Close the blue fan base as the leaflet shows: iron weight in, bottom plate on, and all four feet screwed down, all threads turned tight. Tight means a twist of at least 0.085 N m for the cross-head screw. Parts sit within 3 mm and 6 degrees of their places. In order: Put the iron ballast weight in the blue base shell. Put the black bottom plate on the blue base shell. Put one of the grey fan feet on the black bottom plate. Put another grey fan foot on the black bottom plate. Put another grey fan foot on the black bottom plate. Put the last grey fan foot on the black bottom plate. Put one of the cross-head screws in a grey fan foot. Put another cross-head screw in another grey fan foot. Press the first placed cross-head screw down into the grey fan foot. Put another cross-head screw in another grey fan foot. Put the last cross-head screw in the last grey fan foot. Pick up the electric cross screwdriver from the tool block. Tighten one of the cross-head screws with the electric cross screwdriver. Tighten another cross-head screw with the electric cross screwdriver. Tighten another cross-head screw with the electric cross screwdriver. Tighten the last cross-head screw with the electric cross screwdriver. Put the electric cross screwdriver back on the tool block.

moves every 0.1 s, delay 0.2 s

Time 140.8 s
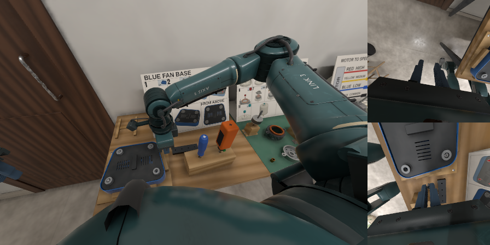C546 R483605309500600501472499596008e554533330 L375597282500600499598500522027e368536209 E481546

R489503477
R495510490
R499509497
hold
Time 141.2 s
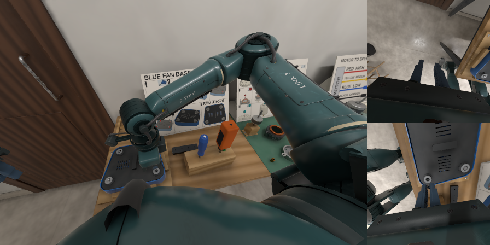C546 R477604296501600500472500596008e542531329 L375597282500600499598500522027e368536209 E481546

hold
hold
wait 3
R500508501
R500515501
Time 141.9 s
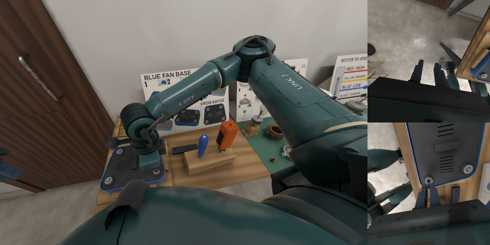C546 R476605296500600500472500596008e541533329 L375597282500600499598500522027e368536209 E481546

R500514500
R499510500
R500508500
R500508500
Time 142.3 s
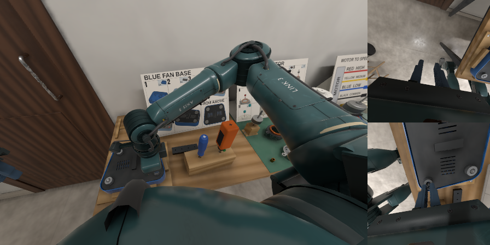C546 R476610296500600500472500596008e540535329 L375597282500600499598500522027e368536209 E481546

R500505500
hold
hold
hold
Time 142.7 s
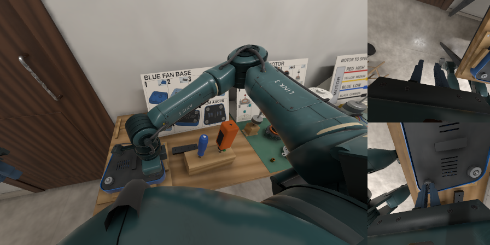C546 R476613296500600500472500596008e540537329 L375597282500600499598500522027e368536209 E481546

hold
R500500500500500500510
R500500500500500500509
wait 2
R500493500
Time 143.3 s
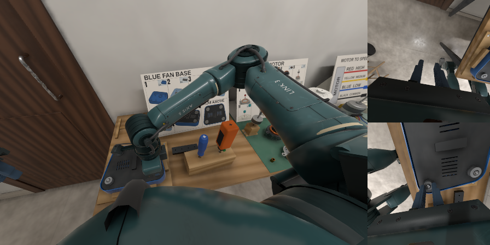C546 R476613296500600500472500596017e540537329 L375597282500600499598500522027e368536209 E481546

R500481500
R504469502500500500540
R510460504500500500540
R520458507500500500540e528474498
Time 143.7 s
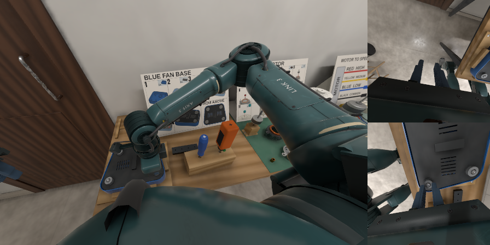C546 R476609296500600500472500596017e540535329 L375597282500600499598500522027e368536209 E481546

R531464510500500500537
R538470512
R542474513
R544475514
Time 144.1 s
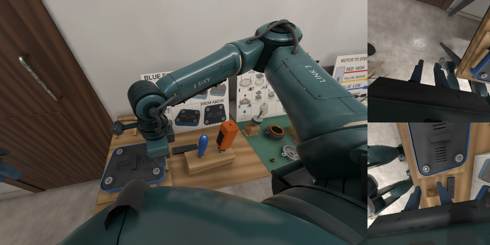C546 R485593299500600500472500596045e553525329 L375597282500600499598500522027e368536209 E481546

R544476514
R544476515
R544477514500501499500
R544477514e547502475
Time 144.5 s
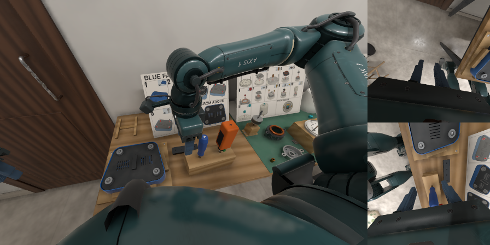C546 R504581304499600500472500596064e576523324 L375597282500600499598500522027e368536209 E481546

R543477514e544503473
R538479513e535504475
R529485510
R518491507
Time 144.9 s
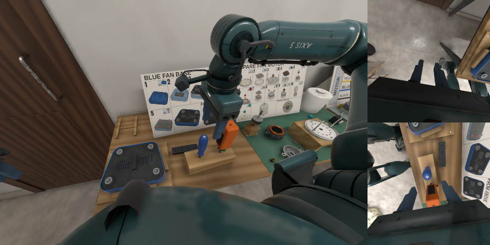C546 R523571310499600500473500596064e598524313 L375597282500600499598500522027e368536209 E481546

hold
R501499501
R500500500
hold
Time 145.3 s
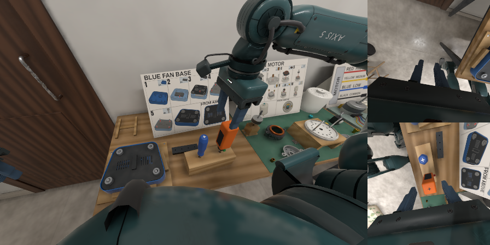C546 R531566313499600500473500596064e605526308 L375597282500600499598500522027e368536209 E481546

hold
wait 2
R506508501500501500500
R513518501499501501500
R514527501499501501500
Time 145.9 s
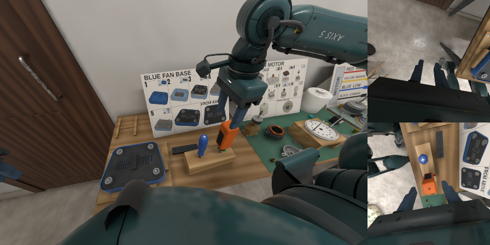C546 R532566313500600500473500596064e605526308 L375597282500600499598500522027e368536209 E481546

R511533501
R506534500
R502532500
R501526500
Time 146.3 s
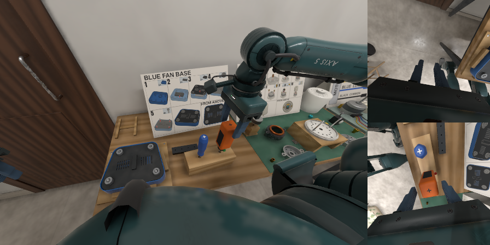C546 R537579314499600499474501597064e610532304 L375597282500600499598500522027e368536209 E481546

R500519500
R500510500
hold
hold
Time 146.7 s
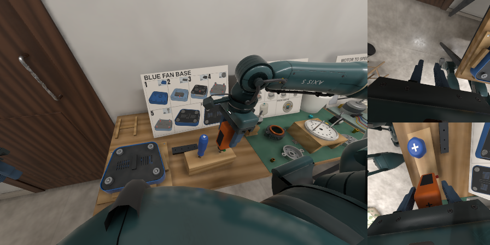C546 R537589314499600499474501597064e612537303 L375597282500600499598500522027e368536209 E481546

R500500500500500500467
hold
hold
hold
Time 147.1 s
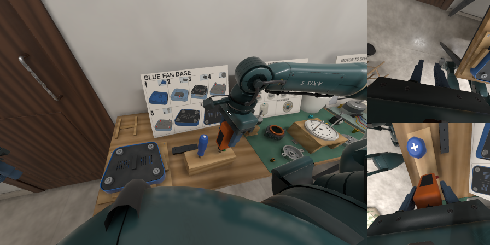C546 R537590314499600499474501597053e612537303 L375597282500600499598500522027e368536209 E481546

hold
hold
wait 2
R500488500
R500474500
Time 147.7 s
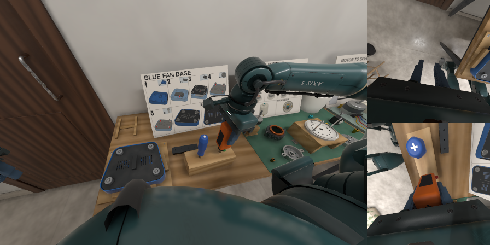C546 R537590314499600499474501597042e612537303 L375597282500600499598500522027e368536209 E481546

R500461500e497485500
R499453501e496481501
R495450502
R489453504
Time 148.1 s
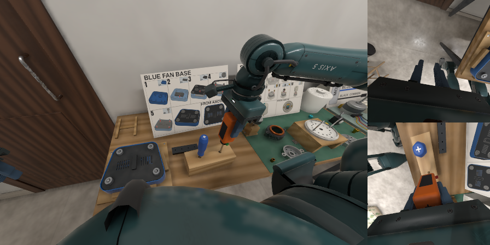C546 R537577314499600499474501597042e611533303 L375597282500600499598500522027e368536209 E481546

R475468508500501500500
R460485511
R452496511e457481527
R450501509e456482523
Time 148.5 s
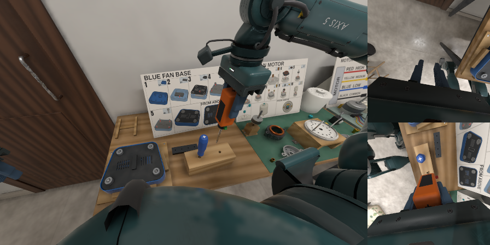C546 R529560316499600499475501597042e604525308 L375597282500600499598500522027e367536209 E481546

R450503507
R450503505
R450503504
R449503503
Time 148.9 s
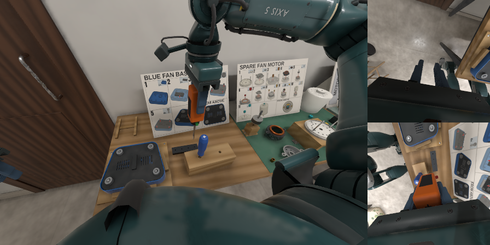C546 R508561320500600498475501597042e585517319 L375597282500600499598500522027e368536209 E481546

R449503503501500501500
R449504503e452495505
R451504503e453496501
R455504502e456499499
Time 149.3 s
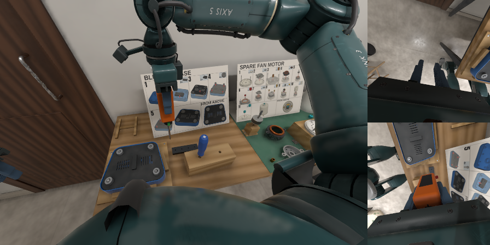C546 R485562321499600499475501597042e563515325 L375597282500600499598500522027e368536209 E481546

R465508502
R478513501
R489517501
R497516501
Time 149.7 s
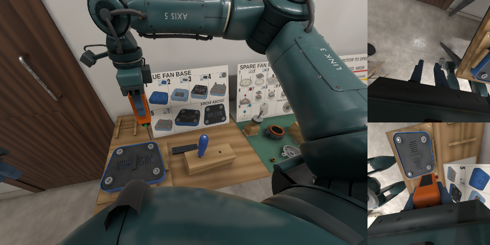C546 R468565322499600499475501597042e544515325 L375597282500600499598500522027e368536209 E481546

R500510500
hold
hold
hold
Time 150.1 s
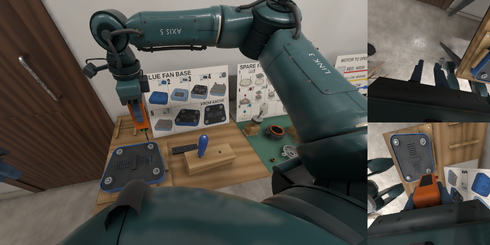C546 R466571322499600499475501597042e542518325 L375597282500600499598500522027e368536209 E481546

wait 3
R501500500
R502503498
R502507498
R501511499
R500512499
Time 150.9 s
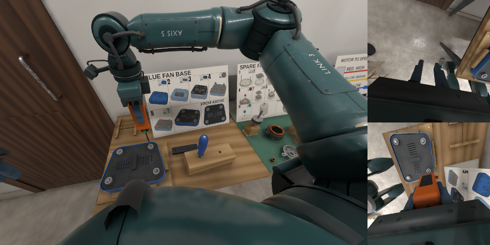C546 R467572321499600499475500597042e542518326 L375597282500600499598500522027e368536209 E481546

R499509500
R500509500
R500507500
R500506501
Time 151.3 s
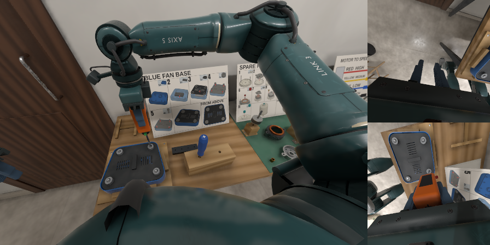C546 R466575321499600499475500597042e542520327 L375597283500600500598500522027e367536209 E481546

hold
R500505500
hold
hold
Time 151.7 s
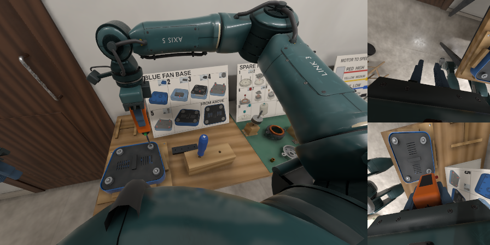C546 R467575321499600499475501597042e542520326 L375597282500600499598500522027e368536209 E481546

hold
hold
hold
hold
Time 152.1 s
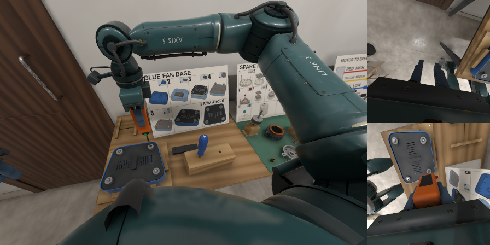C546 R467575321499600499475500597042e542520326 L375597282500600499598500522027e368536209 E481546

R500504500
R500505500
hold
hold
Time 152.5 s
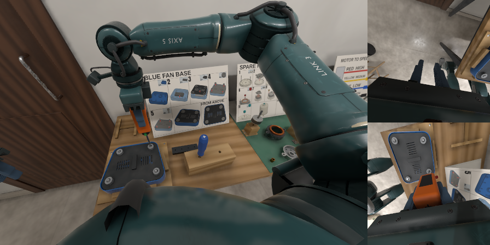C546 R467575321499600499475500597042e542520326 L375597282500600499598500522027e368536209 E481546

hold
hold
hold
R500505500
